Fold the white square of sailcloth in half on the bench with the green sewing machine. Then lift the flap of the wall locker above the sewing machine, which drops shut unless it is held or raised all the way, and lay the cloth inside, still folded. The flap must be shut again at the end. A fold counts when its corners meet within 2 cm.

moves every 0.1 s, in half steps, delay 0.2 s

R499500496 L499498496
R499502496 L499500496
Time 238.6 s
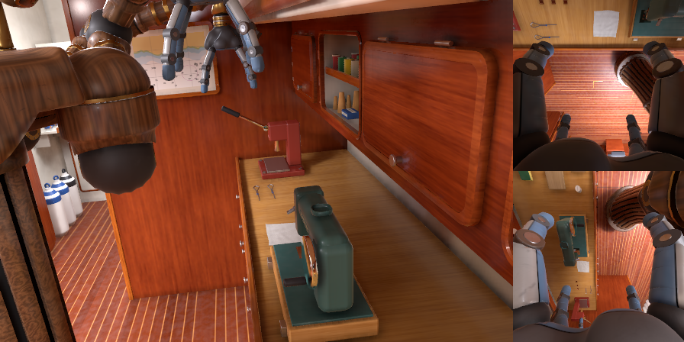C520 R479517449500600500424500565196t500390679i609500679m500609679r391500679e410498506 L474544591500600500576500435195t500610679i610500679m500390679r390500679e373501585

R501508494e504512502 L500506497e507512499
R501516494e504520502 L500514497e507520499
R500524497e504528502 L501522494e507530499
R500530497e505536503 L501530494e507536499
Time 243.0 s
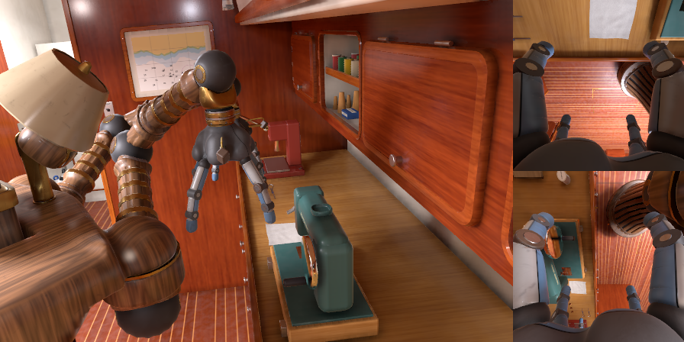C520 R479591449500600500424500565196t500390679i614500677m500609679r386500677e410572506 L474619591500600500576500435195t500610679i610500679m500390679r390500679e373575585

Ri518500489r482500489
Ri513500491r487500491
Ri510500493r490500493
Ri507500494r493500494
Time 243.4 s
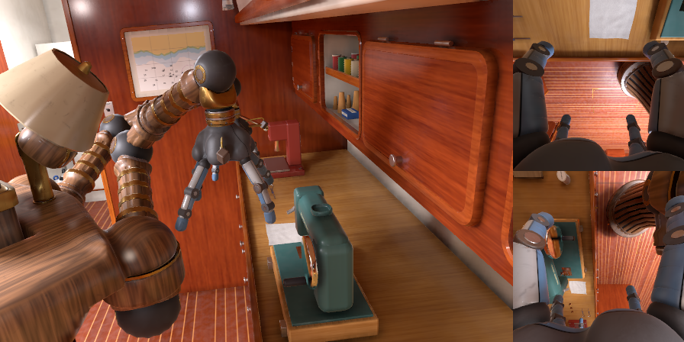C520 R479591449500600500424500565196t500390679i639500663m500609679r361500663e410572506 L474619591500600500576500435195t500610679i610500679m500390679r390500679e373575585

Rt500501500m500499500
R512502503t500507500m500494500 L491500507
R530502512t500512500m500488500 L477500523
R552502528t500511500m500489500e532502508 L459498545
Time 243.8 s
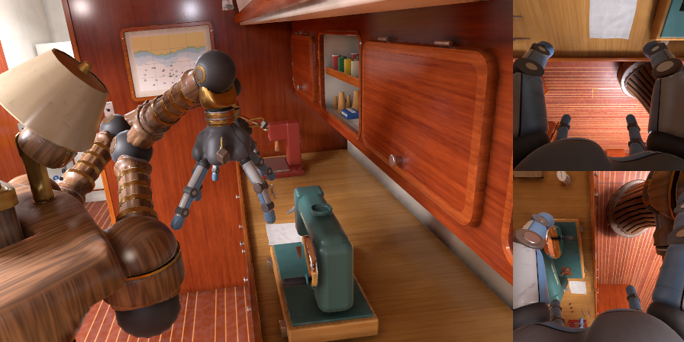C520 R481592450500600500424500565191t500395679i646500657m500605679r354500658e411573506 L472619592500600500576500435195t500610679i610500679m500390679r390500679e373575586

R572504540t500508500m500489500e540500509 L444498562
R580504549t500506500m500489500e546500510 L436498574
R582504555t500505500m500489500e546502510 L433500576
R573504567503498498500t500506500m500489500e531504506 L433500576
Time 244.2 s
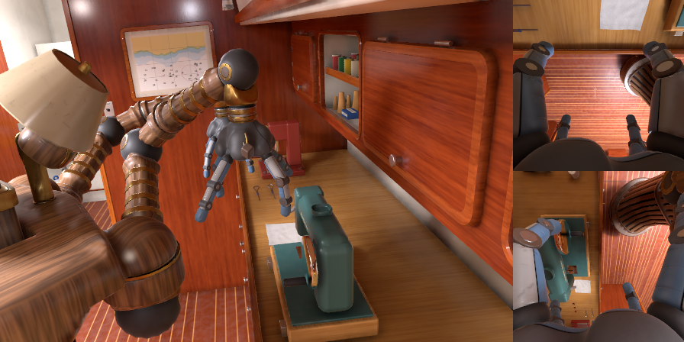C520 R496592460499600499424500565164t500407679i646500657m500590679r354500657e419572508 L460619607500600499576499435195t500610679i610500679m500390679r390500679e363577588

R562506579503496498500t500507500m500489500e514504504 L433498576
R542506589503496498500t500508500m500489500e494506502 L430496576
R523506597503494498500t500508500m500489500e480506500 L430498576
R509504599503492498500t500508500m500489500e473506498 L431498577
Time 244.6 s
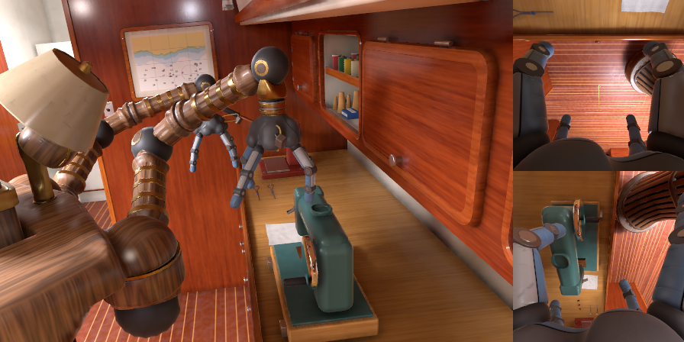C520 R508594478499600499422500563142t500416679i646500657m500577679r354500657e423572509 L445619624500600499576499435195t500610679i610500679m500390679r390500679e352579591

R504504602503492498500t500508500m500488500e473506498 L431498577
R501506601503494498500t500508500m500488500e479506499 L431498577
R499506602503494498500t500508500m500488500e484504500 L433498576
R500506600503492498500t500508500m500488500e491504502 L436498574
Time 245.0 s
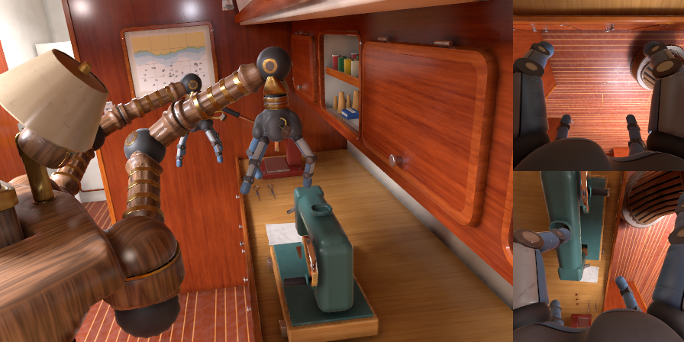C520 R509595499499600499419500559121t500425679i646500657m500565679r354500657e418573508 L431619640500600499576499435195t500610679i610500679m500390679r390500679e344580591

R500506600503492500500t500511500m500487500e500504503 L439498568
R499506602503492500500t500512500m500487500e507504502 L451498554
R499506602504492499500t500512500m500487500e511504504 L466498537
R501504601504492499500t500513500m500487500e517504505 L481496518
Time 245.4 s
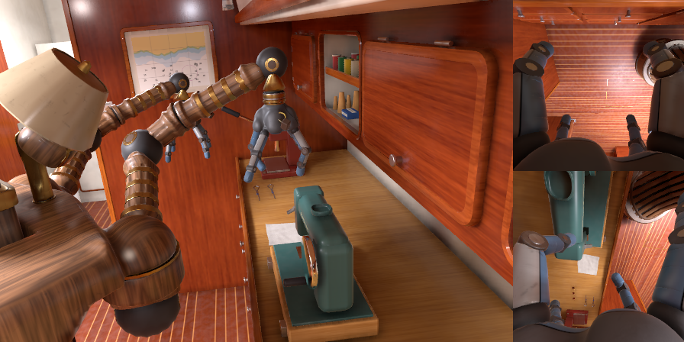C520 R508596524499600498416500553089t500439679i646500657m500548679r354500657e418573508 L417619656500600499576499435195t500610679i610500679m500390679r390500679e342582592

R500504600504494499500t500513499m500487499e525504506
R500508600504492499500t500513499m500488499e529508508
R500514600504490499500t500513500m500494500e536510510 L502498496
R503526597504488499500t500511500m500495500
